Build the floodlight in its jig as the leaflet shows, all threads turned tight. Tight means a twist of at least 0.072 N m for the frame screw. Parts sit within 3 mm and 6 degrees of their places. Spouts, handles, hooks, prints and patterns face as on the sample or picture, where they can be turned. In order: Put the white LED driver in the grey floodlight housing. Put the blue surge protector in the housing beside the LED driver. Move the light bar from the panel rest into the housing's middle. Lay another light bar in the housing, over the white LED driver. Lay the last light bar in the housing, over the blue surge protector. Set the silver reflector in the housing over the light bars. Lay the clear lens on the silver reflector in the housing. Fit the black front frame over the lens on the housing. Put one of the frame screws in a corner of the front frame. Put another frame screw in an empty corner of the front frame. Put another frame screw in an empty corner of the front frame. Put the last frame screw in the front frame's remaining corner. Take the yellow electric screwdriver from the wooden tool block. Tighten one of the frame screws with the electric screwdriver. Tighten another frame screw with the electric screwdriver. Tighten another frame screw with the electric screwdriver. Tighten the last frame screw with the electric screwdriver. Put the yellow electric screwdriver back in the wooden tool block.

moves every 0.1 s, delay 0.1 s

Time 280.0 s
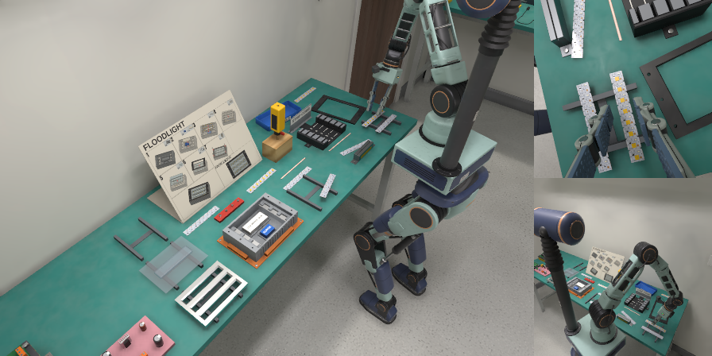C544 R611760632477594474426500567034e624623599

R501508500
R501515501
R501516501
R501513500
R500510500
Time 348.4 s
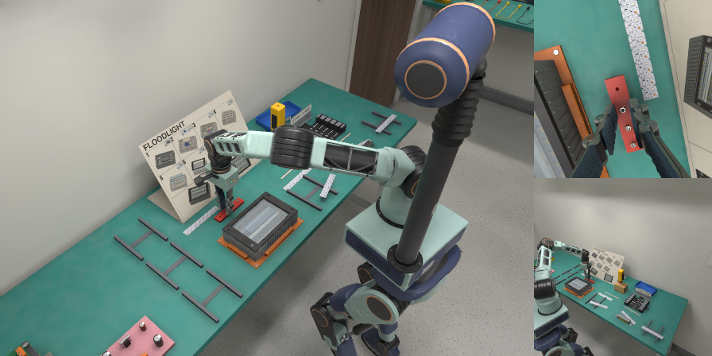C544 R462770499500600500423500563020e514657441

hold
R500500500500500500487
hold
hold
hold
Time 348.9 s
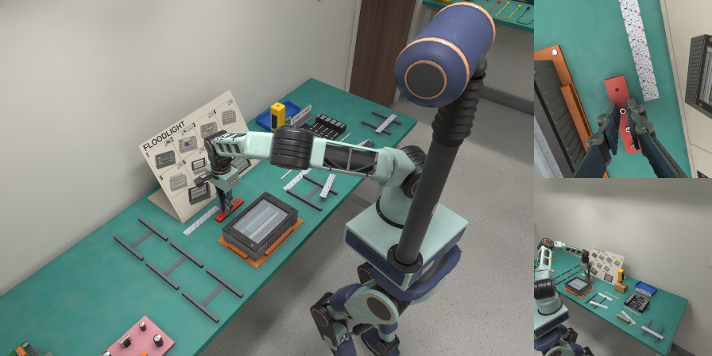C544 R462770499500600500423500563009e514658441

hold
hold
R500495500500500500497
R500489500
R501478497e506489494
R502469492e509484490
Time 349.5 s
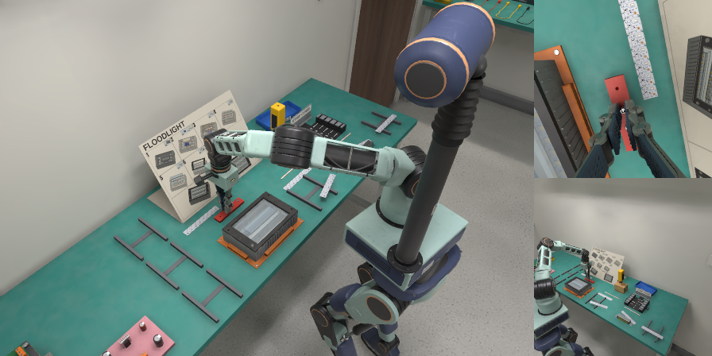C544 R462767499500600500423500563008e515655440

R503466481e514480484
R505469470e517479478
R507476461e519481473
R508485457499500499500e520485472
R507497456e517492473
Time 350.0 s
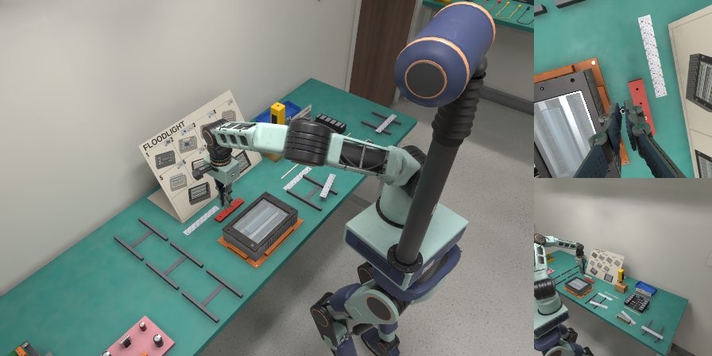C544 R464752487499600500423499563008e523646430

R505505461
R503511470
R501513482
R500509492
R500503498
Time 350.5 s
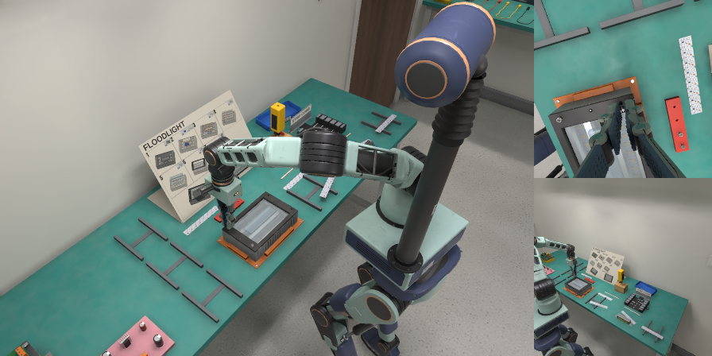C544 R467754468500600500423500563008e529644420

hold
R500500500
hold
R500502500
R499504501
R499506501
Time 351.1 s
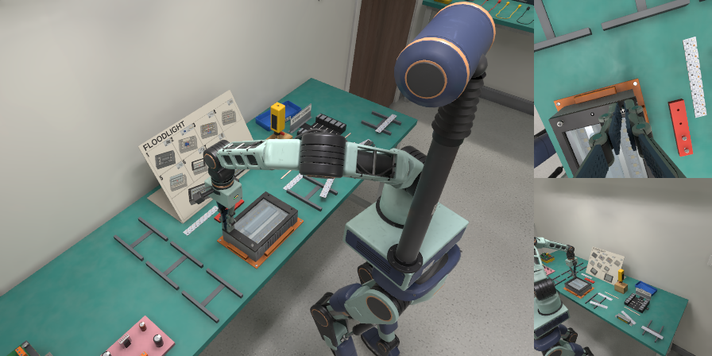C544 R467756468500600499423501563008e528645420

R500507500
hold
R500501500
hold
hold
R500501500500500500509
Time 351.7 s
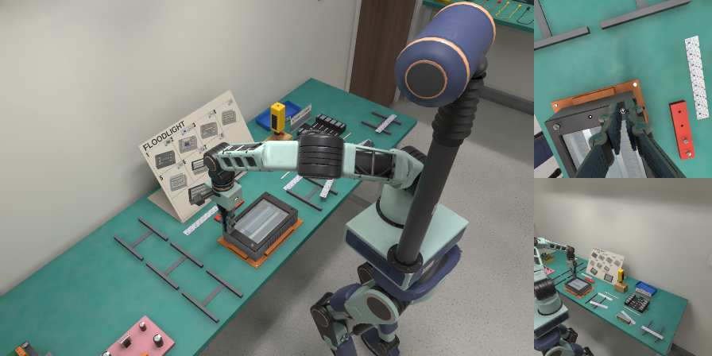C544 R467758468500600499423501563008e528646420

hold
hold
hold
R499498500
R499492500
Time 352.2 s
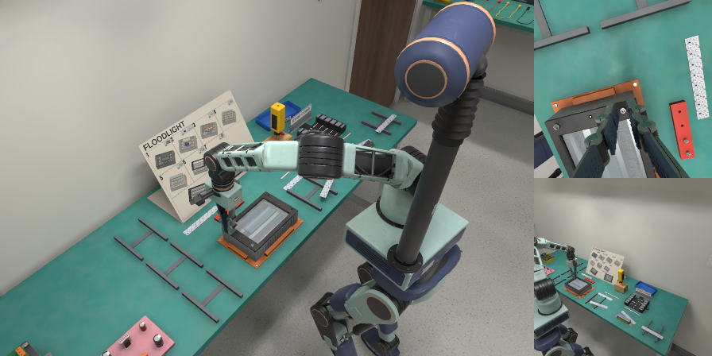C544 R467758468500600499423501563017e528646420

R499486505
R498484515500500500503
R496486529e493499515
R494488542e487503523
R495496550e484505530
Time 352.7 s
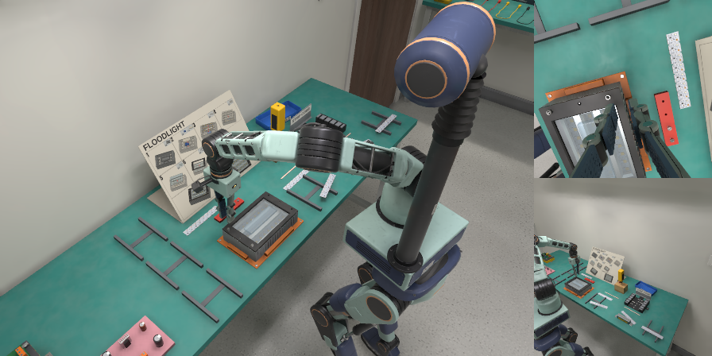C544 R465750479500600500423501563020e525644426

R500508552e483509533
R504521546e483514529
R506533538e483519525
R505535528
R504530519
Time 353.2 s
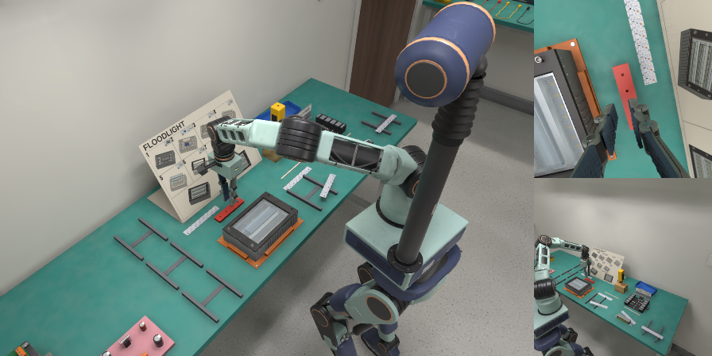C544 R466760501501600499423501563020e517650440

R503519511
hold
R500501500
hold
R500500500
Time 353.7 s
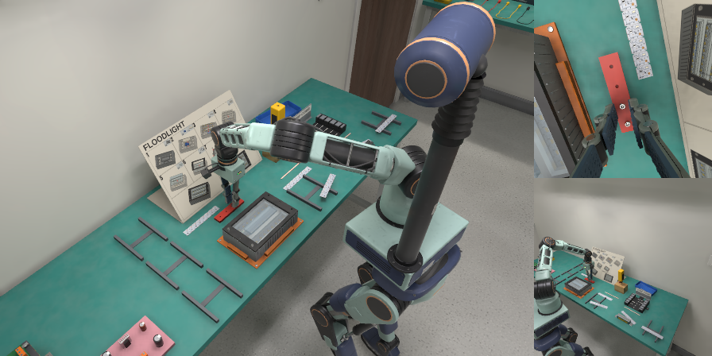C544 R467767505500600499423501563020e514655444

R500501500
R500503499501500501500
R499506498
R499507499
R500506500
hold
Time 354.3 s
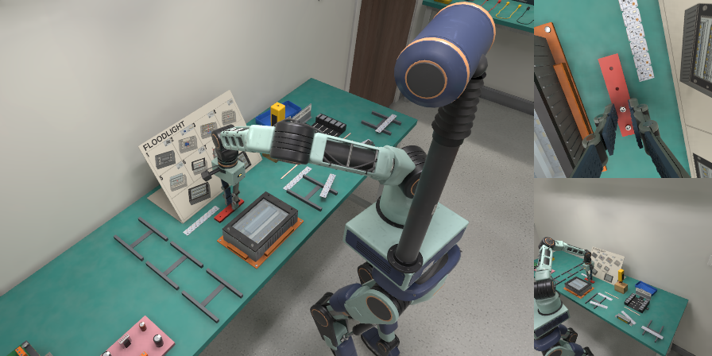C544 R467769505500600500423500563020e514656444

hold
R500500500500500500487
hold
hold
hold
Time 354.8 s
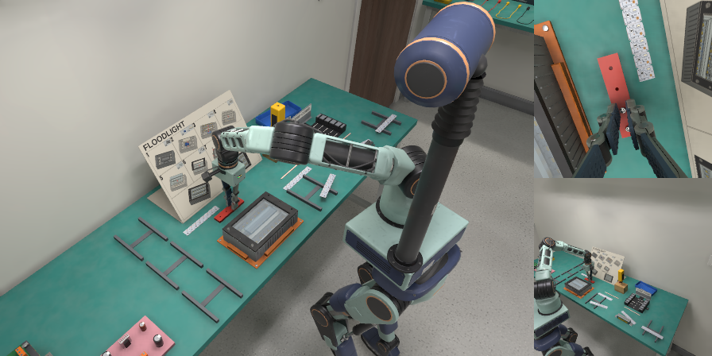C544 R467770505500600500423500563009e514656444

hold
hold
R500496500500500500497
R500489500
R503477499
R507468498e510482492
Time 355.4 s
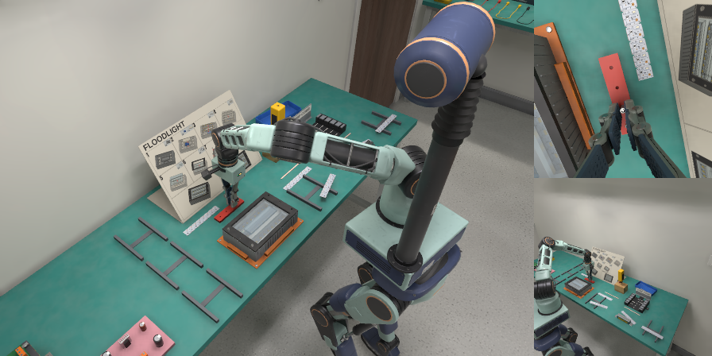C544 R467765505500600500423500563008e515653443

R517466496
R529471493
R539480491
R545489490
R547495490499500499500e521477489
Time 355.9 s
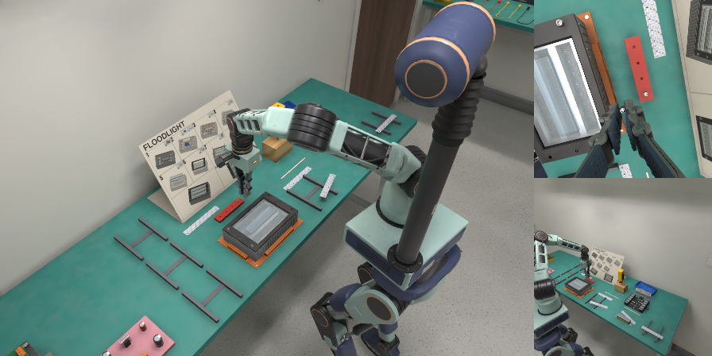C544 R484752501499600500423499563008e526637437

R547497489
R548498487
R546498486
R543502484
R538507484e517489493
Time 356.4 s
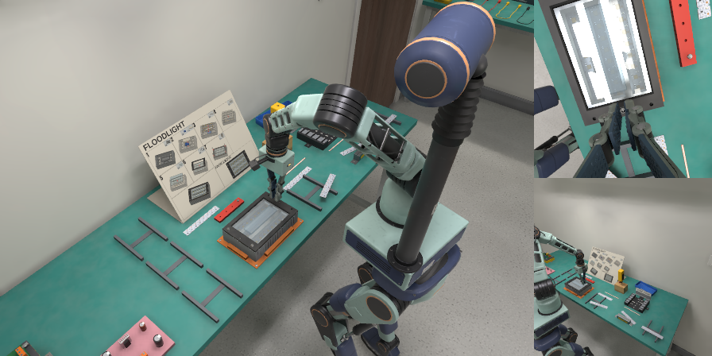C544 R509751494499600500423499563008e540625433

R529511487
R517512491
R508509496
R502503499
hold
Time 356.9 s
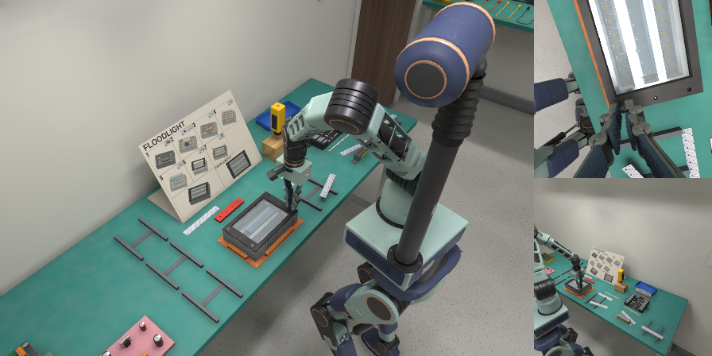C544 R518755490500600500423500564008e542623432

hold
R500501501
R500503501
R499506501
R499507500
R500504500
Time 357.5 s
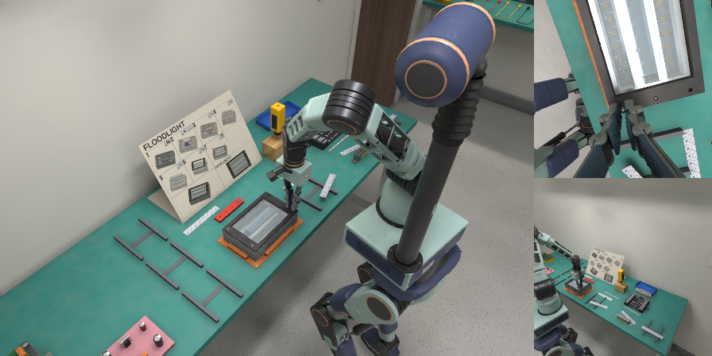C544 R518757491500600500423500563008e541624433

hold
hold
R500501500500500500509
hold
hold
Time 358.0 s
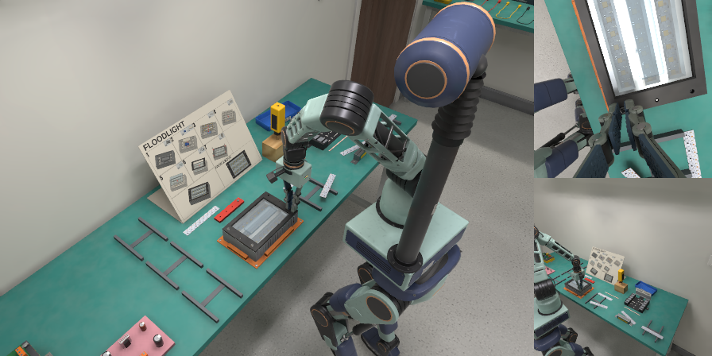C544 R518758491500600500423500564015e540625433

hold
R500497500
R500492500
R497487503
R490484507
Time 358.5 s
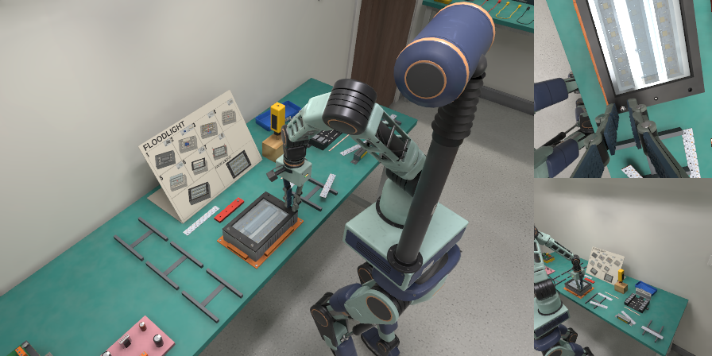C544 R517754491500600500423500564017e542623433

R481484514500500500503
R473487523
R467492530e475517513
R463496533e471522516
R462502530
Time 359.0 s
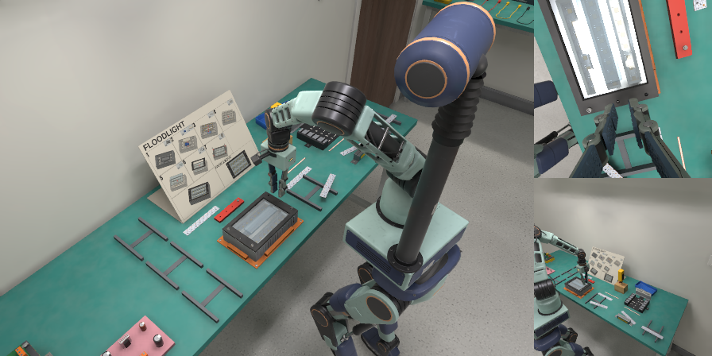C544 R502748503500600499423501563020e533629438

R461507527
R459513522
R459520515
R462526507
R465529500e480531506
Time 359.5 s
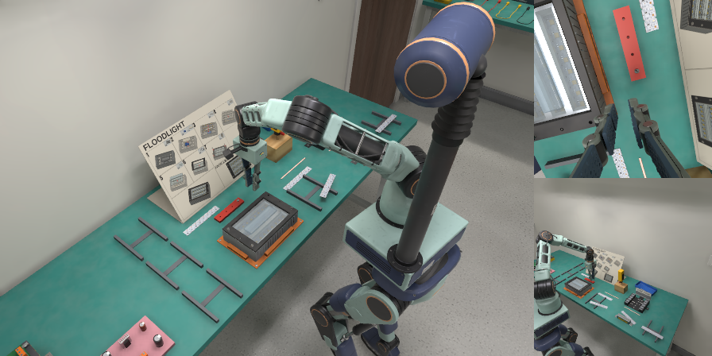C544 R481757513501600499423501563020e519644447

R473527496
R482523494
R490514495
hold
hold
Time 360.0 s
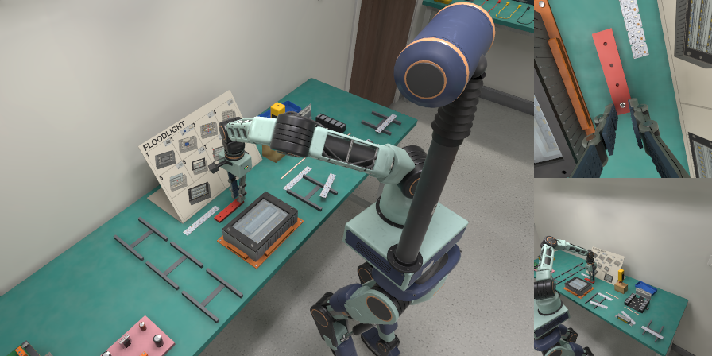C544 R472767511500600499423500563020e514653448

R500500500
hold
R500501500
R499503499
R499506499
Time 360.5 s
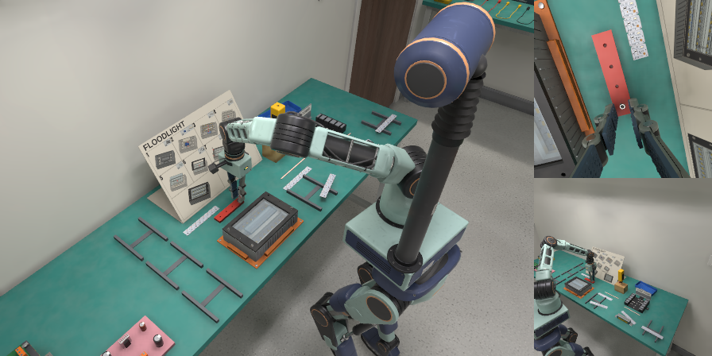C544 R472767511500600499423500563020e514653447

R499507499
R500506500
hold
hold
R500500500500500499487
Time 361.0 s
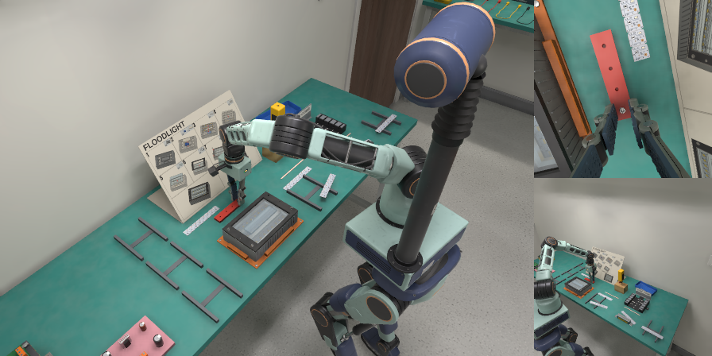C544 R471770511500600499423500563020e514655448

hold
hold
hold
hold
R500500500500500500497
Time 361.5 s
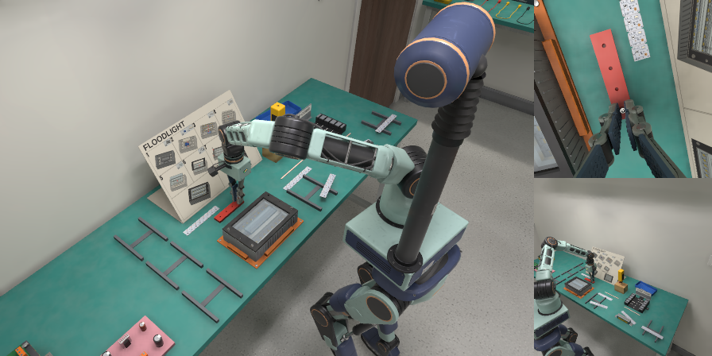C544 R471770511501600499423501563008e513655448

hold
hold
R500496500
R501489500
R508477503
